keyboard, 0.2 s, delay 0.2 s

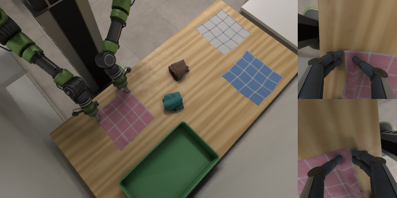R -279 953 248, 1 100 -1, -51 1 86, 22, tips 0 -20 146, 12 19 147, -12 19 147. L -143 953 397, 1 100 0, 72 -1 -69, 23, tips 0 20 145, 12 -20 146, -12 -20 146. Base. Camera 1750, 1 94 33, 100 -1 0

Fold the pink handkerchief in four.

R> d1 f1 s2 x15 thumb 0 3 0 index 0 -2 0 middle 0 -2 0 L> d2 s2 x11 thumb 0 -1 0 index 0 3 0 middle 0 1 0
